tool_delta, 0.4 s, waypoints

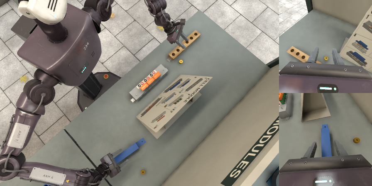R -95 1063 -92, 60 68 42, 57 0 -82, 58. L 267 944 548, 71 64 -28, -37 0 -93, 44. Base. Camera 1976, 0 97 25, 100 0 0

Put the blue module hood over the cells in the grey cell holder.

R471500544499500500500 L500500500 B500500500
